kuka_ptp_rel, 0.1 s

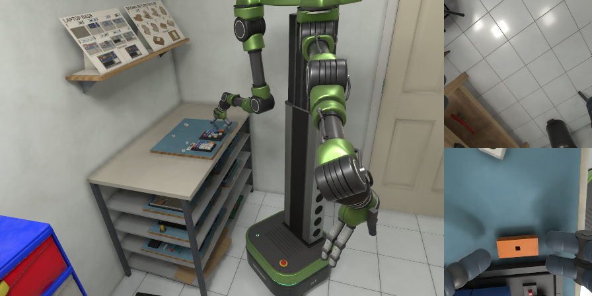R joints 88 -18 103 28 -55 133, 138 -530 34, 0 0 -100, -63 78 0, 44, tips 0 -31 130, 12 30 131, -12 30 131. L joints 50 78 4 -31 -107 -52, 468 760 334, 0 -1 -100, -100 0 0, 126, tips 0 75 145, 12 -74 147, -12 -74 147. Torso joints 810. Base. Camera 931 1069 906, -38 -78 -49, -87 48 -10

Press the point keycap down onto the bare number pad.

R: PTP_REL {A1 0.05, A2 0.08, A3 -0.37, A4 0.14, A5 0.24, A6 -0.23}
R: GRIP(34.8)
R: SET_index({index_x 0.0, index_y -1.0, index_z 0.0})
L: PTP_REL {A1 0.01, A2 -0.04, A3 0.07, A4 -0.01, A5 -0.03, A6 -0.03}
